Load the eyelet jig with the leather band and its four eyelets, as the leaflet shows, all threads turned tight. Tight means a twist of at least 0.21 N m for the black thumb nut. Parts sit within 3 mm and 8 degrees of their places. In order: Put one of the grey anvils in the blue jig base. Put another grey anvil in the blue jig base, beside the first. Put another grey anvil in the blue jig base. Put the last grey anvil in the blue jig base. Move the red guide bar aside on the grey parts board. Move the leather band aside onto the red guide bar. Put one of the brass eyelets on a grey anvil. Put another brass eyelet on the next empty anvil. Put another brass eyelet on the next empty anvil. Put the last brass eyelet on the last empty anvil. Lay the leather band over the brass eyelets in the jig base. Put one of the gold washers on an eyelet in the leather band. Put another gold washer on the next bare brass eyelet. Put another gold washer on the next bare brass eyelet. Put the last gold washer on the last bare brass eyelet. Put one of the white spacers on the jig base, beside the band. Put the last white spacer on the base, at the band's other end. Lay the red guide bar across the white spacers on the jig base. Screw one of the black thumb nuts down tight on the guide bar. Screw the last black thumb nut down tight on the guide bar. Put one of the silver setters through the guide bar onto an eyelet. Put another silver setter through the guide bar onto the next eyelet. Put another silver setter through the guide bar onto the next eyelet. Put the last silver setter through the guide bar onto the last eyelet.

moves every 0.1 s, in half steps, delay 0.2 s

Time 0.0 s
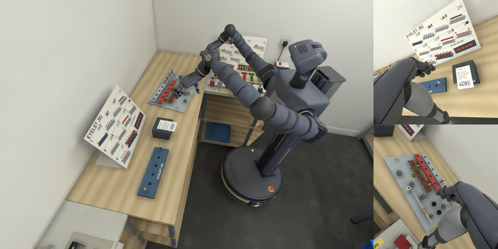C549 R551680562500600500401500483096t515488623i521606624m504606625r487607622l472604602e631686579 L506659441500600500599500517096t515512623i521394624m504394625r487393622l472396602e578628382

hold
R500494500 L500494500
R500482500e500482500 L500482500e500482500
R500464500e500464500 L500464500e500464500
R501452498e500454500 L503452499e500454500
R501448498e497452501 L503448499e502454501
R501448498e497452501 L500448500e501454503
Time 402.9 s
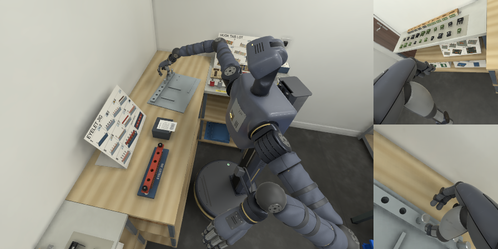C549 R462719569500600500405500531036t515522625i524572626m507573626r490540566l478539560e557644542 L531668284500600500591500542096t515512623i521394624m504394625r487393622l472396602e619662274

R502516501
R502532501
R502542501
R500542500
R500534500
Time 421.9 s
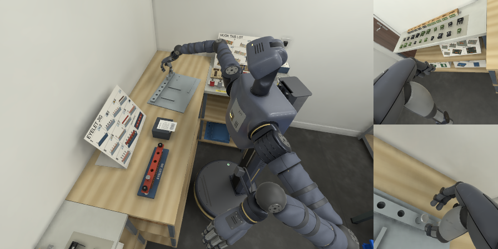C549 R466719581500600500410500544036t515521624i524573626m507572625r490541566l479539559e558646542 L531668284500600500591500542096t515512623i521394624m504394625r487393622l472396602e619662274

hold
hold
hold
R499500497
hold
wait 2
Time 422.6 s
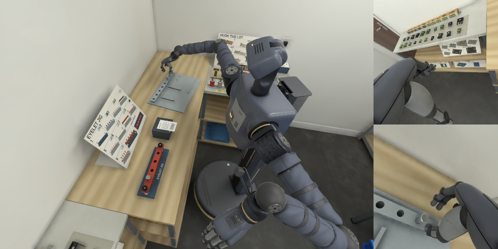C549 R466719581500600500410500544036t515521624i524573626m507572625r490541566l479539559e558646542 L531668284500600500591500542096t515512623i521394624m504394625r487393622l472396602e619662274

R502518501
R501534503
R499542502
R499542502
R502536501
R500524500
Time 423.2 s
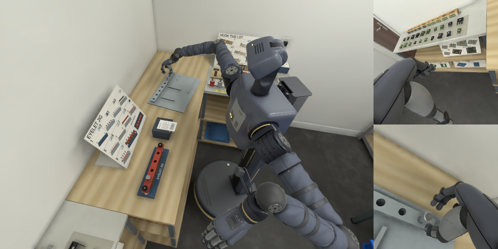C549 R466726581500600500410500544036t515521624i524573626m507572625r490541566l479539559e555647541 L531668284500600500591500542096t515512623i521394624m504394625r487393622l472396602e619662274

R500510500
hold
hold
Rt500504501i500494500m500495500
hold
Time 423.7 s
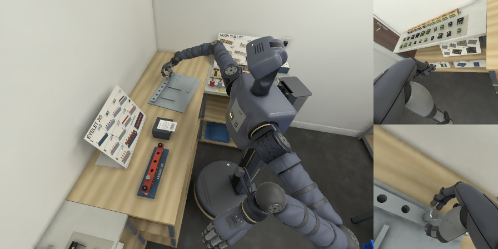C549 R466730581500600500410500544036t515521624i524573626m507572625r490541566l479539559e554648541 L531668284500600500591500542096t515512623i521394624m504394625r487393622l472396602e619662274

Rt500505500i500494500m500495500
Rt500506500i500494500m500494500
Rt500506500i500494500m500495500
Rt500505500i500493500m500494500
Rt500505500i500493500m500494500
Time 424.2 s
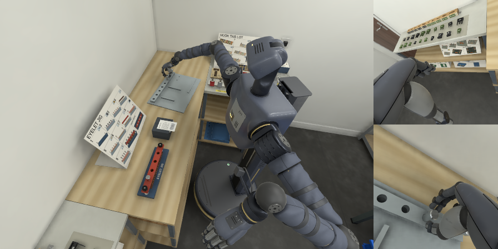C549 R466730581500600500410500544019t515529625i524563626m507563626r490541566l479539559e554648541 L531668284500600500591500542096t515512623i521394624m504394625r487393622l472396602e619662274

Rt500501499i500498499m500497499
Rt501510497i499496498m499497498r500500499l500500499
Rt502520493i498493496m499494496r500500497l500500497
Rt502526491i498489496m499490495
R500500500t502523492r500500497
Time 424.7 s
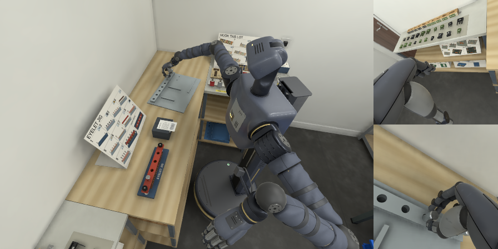C549 R466730581500600500410500544015t515531624i524560625m506561625r490541565l479539558e554648541 L531668284500600500591500542096t515512623i521394624m504394625r487393622l472396602e619662274

Ri498488496r500500497l501501498
Rl501501498
Rr500500497l501501498
Rl500500498
Rr500501497l500500498
R500496500
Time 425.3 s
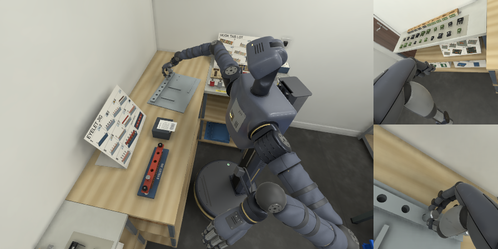C549 R466731581500600500410500544013t515532624i524560625m506561625r490540560l479540554e554648541 L531668284500600500591500542096t515512623i521394624m504394625r487393622l472396602e619662274

R500492500r500501498l500501498
R500480500
R501466498r500501498
R500450493
R497438483
